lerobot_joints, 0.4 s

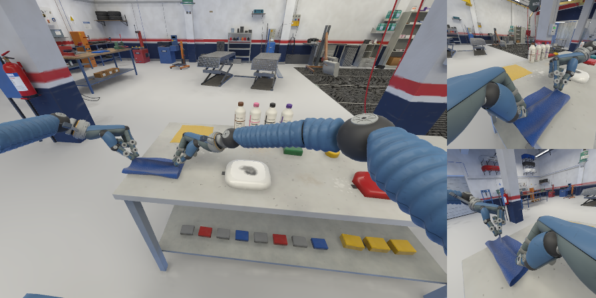R joints 90 3 65 66 -29 -11 -7, 731 305 62, -25 62 -74, 83 54 17, 0, tips 26 63 199, 31 83 200, 11 72 101, -19 69 90. L joints 84 56 77 42 -22 -70 -50, 753 541 66, -18 -56 -81, -88 46 -11, 0, tips 26 -60 199, 31 -81 200, 11 -72 101, -18 -69 90. Torso joints 287. Camera 112 16 588, 81 8 -58, 10 -99 0
{"right_j1.pos": 90.0, "right_j2.pos": 3.0, "right_j3.pos": 65.2, "right_j4.pos": 65.7, "right_j5.pos": -29.1, "right_j6.pos": -10.7, "right_j7.pos": -6.6, "right_grip.pos": 0, "right_thumb_x.pos": 26.5, "right_thumb_y.pos": 63.0, "right_thumb_z.pos": 198.8, "right_index_x.pos": 30.6, "right_index_y.pos": 83.0, "right_index_z.pos": 200.2, "right_middle_x.pos": 11.1, "right_middle_y.pos": 71.8, "right_middle_z.pos": 101.1, "right_ring_x.pos": -19.2, "right_ring_y.pos": 69.0, "right_ring_z.pos": 89.6, "left_j1.pos": 84.3, "left_j2.pos": 55.8, "left_j3.pos": 77.2, "left_j4.pos": 42.4, "left_j5.pos": -22.1, "left_j6.pos": -70.3, "left_j7.pos": -49.6, "left_grip.pos": 0, "left_thumb_x.pos": 25.9, "left_thumb_y.pos": -59.5, "left_thumb_z.pos": 199.0, "left_index_x.pos": 30.9, "left_index_y.pos": -81.5, "left_index_z.pos": 199.8, "left_middle_x.pos": 10.9, "left_middle_y.pos": -71.7, "left_middle_z.pos": 101.1, "left_ring_x.pos": -18.4, "left_ring_y.pos": -69.3, "left_ring_z.pos": 90.3, "t1.pos": 287.4}

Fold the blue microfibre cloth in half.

{"right_j1.pos": 84.6, "right_j2.pos": 1.4, "right_j3.pos": 69.0, "right_j4.pos": 57.3, "right_j5.pos": -28.8, "right_j6.pos": -16.0, "right_j7.pos": -9.9, "right_grip.pos": 0, "right_thumb_x.pos": 30.4, "right_thumb_y.pos": 97.0, "right_thumb_z.pos": 185.4, "right_index_x.pos": 37.3, "right_index_y.pos": 49.5, "right_index_z.pos": 185.9, "right_middle_x.pos": 11.2, "right_middle_y.pos": 71.1, "right_middle_z.pos": 101.7, "right_ring_x.pos": -19.3, "right_ring_y.pos": 69.0, "right_ring_z.pos": 89.5, "left_j1.pos": 80.0, "left_j2.pos": 43.1, "left_j3.pos": 77.0, "left_j4.pos": 19.3, "left_j5.pos": -19.9, "left_j6.pos": -80.3, "left_j7.pos": -52.9, "left_grip.pos": 0, "left_thumb_x.pos": 30.2, "left_thumb_y.pos": -95.7, "left_thumb_z.pos": 184.9, "left_index_x.pos": 36.5, "left_index_y.pos": -50.2, "left_index_z.pos": 186.5, "left_middle_x.pos": 10.8, "left_middle_y.pos": -71.1, "left_middle_z.pos": 101.7, "left_ring_x.pos": -18.4, "left_ring_y.pos": -69.4, "left_ring_z.pos": 90.3, "t1.pos": 287.4}
